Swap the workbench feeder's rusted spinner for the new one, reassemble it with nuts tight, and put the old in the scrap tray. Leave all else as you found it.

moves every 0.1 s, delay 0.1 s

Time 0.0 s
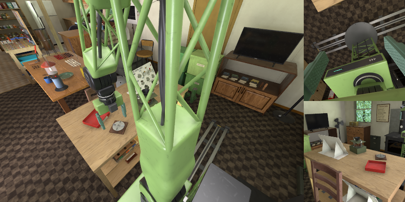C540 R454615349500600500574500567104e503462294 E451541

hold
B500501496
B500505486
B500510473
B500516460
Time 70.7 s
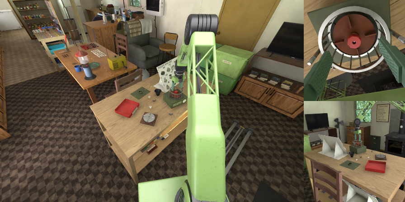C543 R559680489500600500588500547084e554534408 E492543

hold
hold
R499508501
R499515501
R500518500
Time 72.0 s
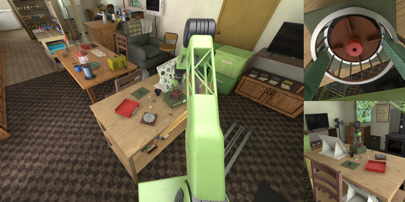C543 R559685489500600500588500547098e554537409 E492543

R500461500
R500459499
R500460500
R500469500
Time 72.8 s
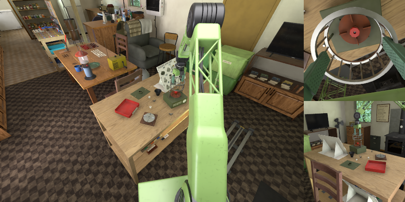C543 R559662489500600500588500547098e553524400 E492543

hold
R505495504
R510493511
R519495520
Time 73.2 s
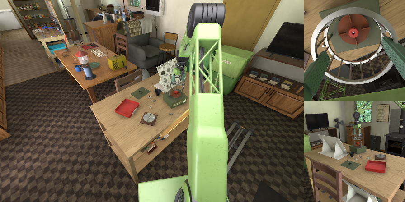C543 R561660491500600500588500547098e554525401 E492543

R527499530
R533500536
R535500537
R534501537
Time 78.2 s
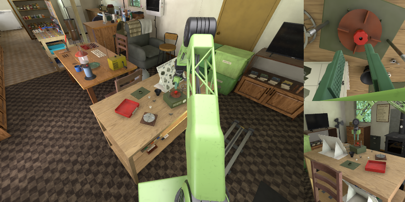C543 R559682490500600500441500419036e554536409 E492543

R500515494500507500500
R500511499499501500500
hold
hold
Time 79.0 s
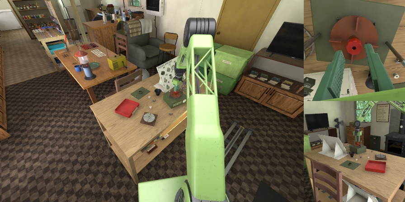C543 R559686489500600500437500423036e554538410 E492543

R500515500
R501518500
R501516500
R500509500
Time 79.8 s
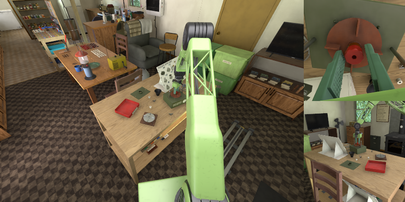C543 R559693489500600500437500423033e554543413 E492543

hold
hold
hold
hold
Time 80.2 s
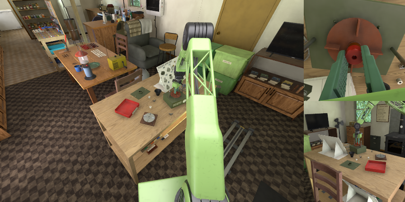C543 R559694489500600500437500423024e554543413 E492543

R500500500500491500500
R500500500500474500500
R500500500500463500500
R500500500500460500500
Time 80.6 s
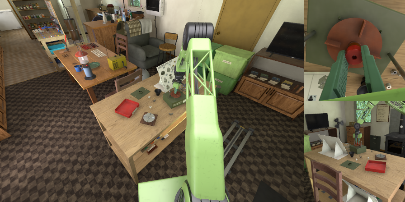C543 R559694489500600500465500406024e554543414 E492543

R500500500500459500500
R500500500500460500500
R500500500500461500500
R500500500500460500500
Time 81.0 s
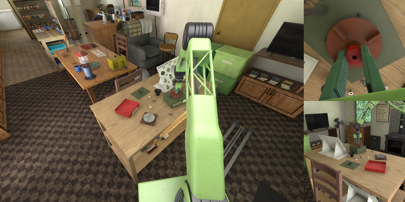C543 R559693489500600500525500403024e554543414 E492543

R500500500500460500500
R500500500500460500500
R500500500500460500500
R500500499500461500500
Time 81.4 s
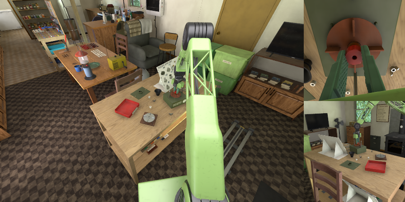C543 R559693489500600500577500436024e554543414 E492543

R500500499500461500500
R500500499500460500500
R500500499500460500500
R500500499500461500500
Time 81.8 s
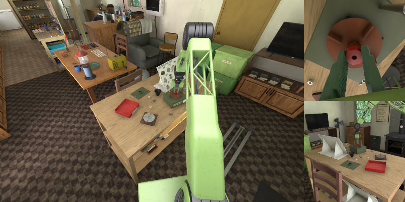C543 R559693489500600500600500491024e554543413 E492543

R500500499500461500500
R500499499500460500500
R500499499500460500500
R500500499500460500500
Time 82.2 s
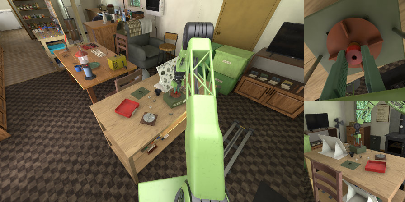C543 R559693489500600500587500550024e554542413 E492543

R500500499500460500500
R500500499500461500500
R500500499500461500500
R500500499500460500500
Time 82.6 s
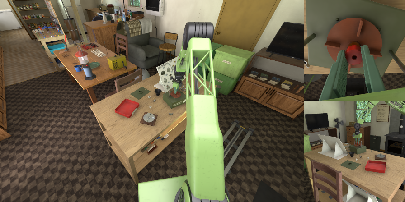C543 R559693489500600500543500590024e554542413 E492543

R500499499500460500500
R500499499500461500500
R500499499500461500500
R500500499500460500500
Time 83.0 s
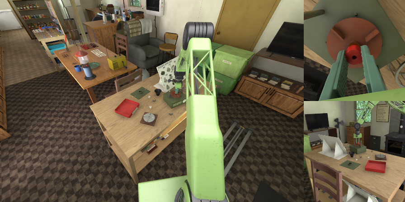C543 R559693489500600500483500599024e554542413 E492543

R500500499500460500500
R500500499500460500500
R500500499500461500500
R500500500500461500500
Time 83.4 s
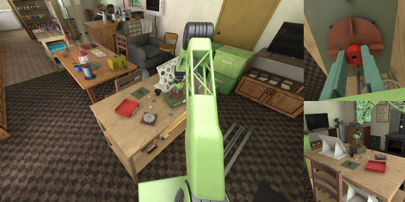C543 R559693489500600500430500571024e554542413 E492543

R500500500500460500500
R500500500500461500500
R500500499500473500500
R500500500500489500500
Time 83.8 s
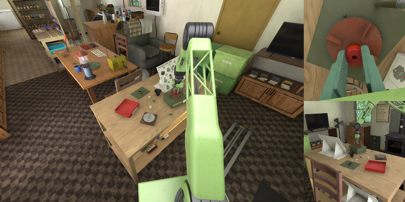C543 R559693489500600500403500525024e554542413 E492543

hold
hold
R500500500500500500512
hold
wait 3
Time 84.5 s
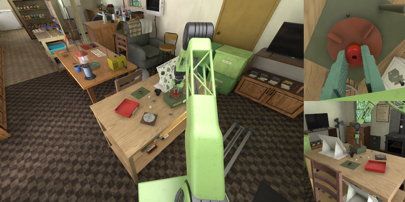C543 R559693489500600500403500523024e554543413 E492543

hold
hold
hold
R500500500500505500500
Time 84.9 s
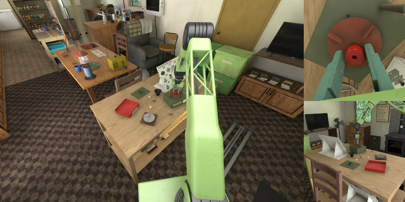C543 R559693489500600500403500523036e554543413 E492543

R500500500500520500500
R500500500500533500500
R500500500500539500500
R500500500500540500500
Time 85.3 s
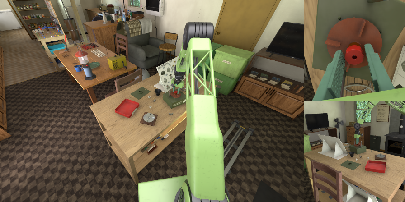C543 R559693489500600500422500562036e554543413 E492543

R500500500500539500500
R500499500500539500500
R500499500500539500500
R500500500500539500500
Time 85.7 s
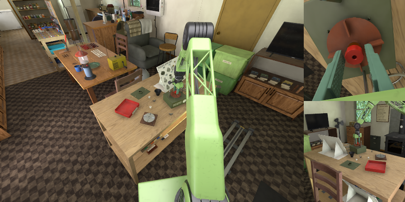C543 R559693489500600500471500596036e554542413 E492543

R500501500500539500500
R500500500500539500500
R500500500500540500500
R500500500500540500500
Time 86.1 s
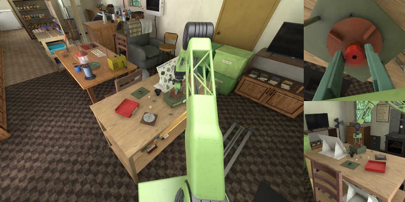C543 R559693489500600500531500595036e554542413 E492543

R500500500500539500500
R500500500500539500500
R500500500500539500500
R500500500500539501500
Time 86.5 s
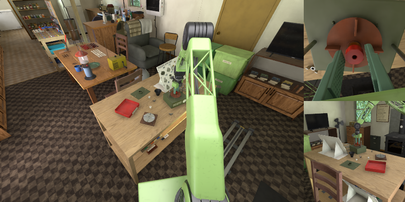C543 R559693489500600500579500561036e554542413 E492543

R500500500500539501500
R500500500500539500500
R500500500500539500500
R500500500500540500500
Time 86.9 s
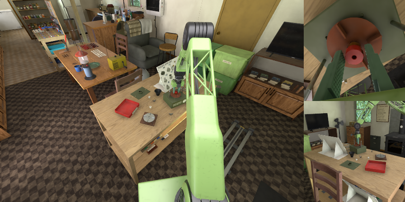C543 R559693489500600500600500505036e554542413 E492543

R501500500500540500500
R500500500500539500500
R500500500500539500500
R500500500500539500500
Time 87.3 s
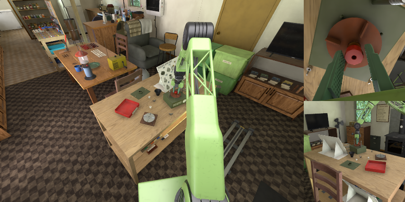C543 R559693489500600500585500447036e554542413 E492543

R500500500500539500500
R500500500500539500500
R500500500500540501500
R500500500500540501500
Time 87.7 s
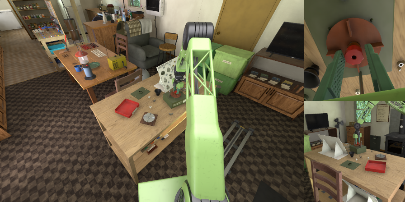C543 R559693489500600500539500408036e554542413 E492543

R500500500500539500500
R499500500500539500500
R500500500500539500500
R501500500500539500500
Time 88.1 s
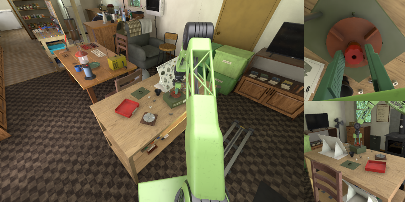C543 R559693489500600500480500402036e554542413 E492543

R500500500500539500500
R499500500500539500500
R500500500500539500500
R500500500500539500500
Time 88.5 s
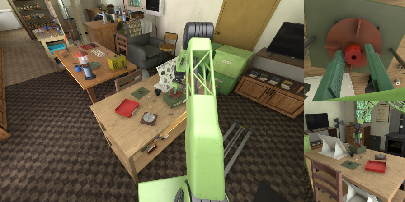C543 R559693489500600500428500431036e554542413 E492543

R500500500500526500500
R500500500500510500500
hold
R500500500500499500479
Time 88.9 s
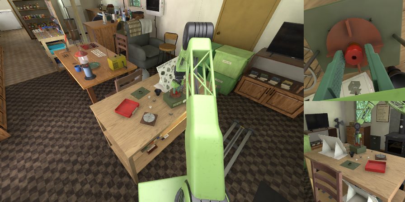C543 R559693489500600500413500450036e554542413 E492543

hold
R500500500500500500500
hold
hold
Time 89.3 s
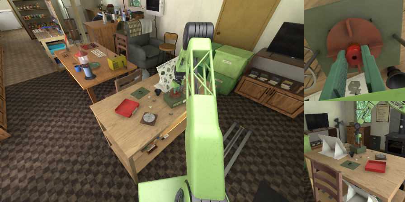C543 R559693489500600500414500450024e554542413 E492543

hold
R500499500500499500500
R500499500500486500500
R500499500500470500500
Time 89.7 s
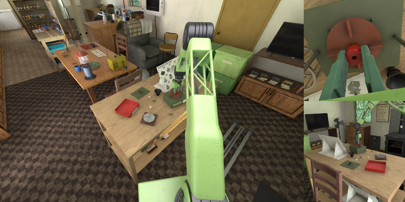C543 R559693489500600500418500442024e554542413 E492543

R500499500500463500500
R500499500500461500500
R500499500500460500500
R500499500500461500500
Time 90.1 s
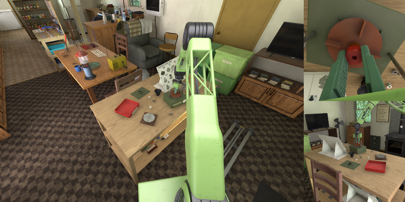C543 R559693489500600500465500406024e554542413 E492543

R500499500500461500500
R500499500500460500500
R500499500500461500500
R500499499500461500500
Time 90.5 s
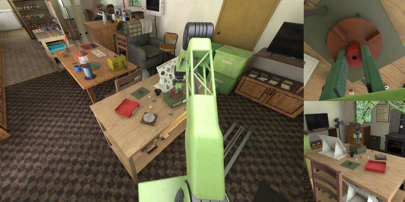C543 R559693489500600500524500403024e554543413 E492543

R500499499500460500500
R500499499500461500500
R500499499500461500500
R500499499500460500500
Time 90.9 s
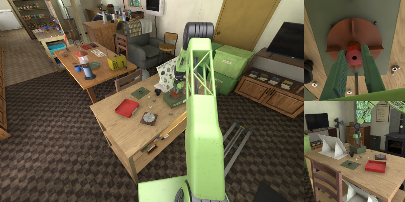C543 R559693489500600500575500434024e554543413 E492543

R500499499500460500500
R500499499500461500500
R500499499500461500500
R500499499500461500500
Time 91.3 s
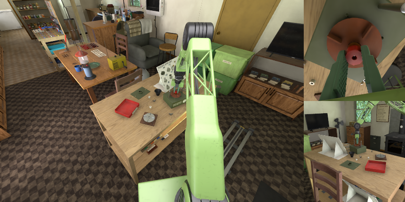C543 R559693489500600500599500489024e554543413 E492543

R500499499500461500500
R500499499500461500500
R500499499500460500500
R500499499500460500500
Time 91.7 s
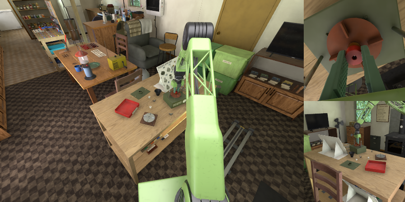C543 R559693489500600500588500547024e554542413 E492543

R500499499500461500500
R500499499500461500500
R500499499500461500500
R500499499500461500500
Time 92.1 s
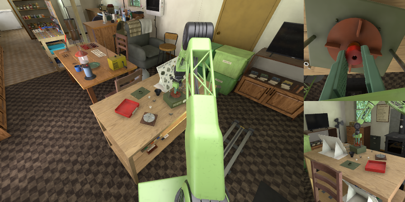C543 R559693489500600501546499589024e554542413 E492543

R500499499500460500500
R500499499499460500500
R501499499499461500500
R500499499500461500500
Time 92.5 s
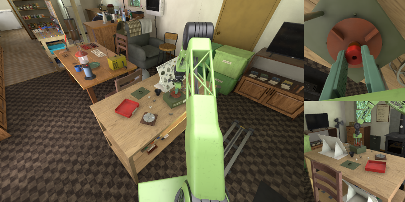C543 R559693489500600500487500599024e554542413 E492543

R500499499500461500500
R500499500500461500500
R501499500500460500500
R500499500500460500500
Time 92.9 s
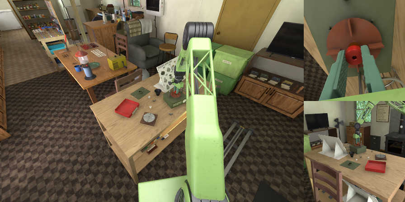C543 R559693489500600500432499574024e554542413 E492543

R500499500500461500500
R500499500500461500500
R500499500500468499500
R500499500500484500500
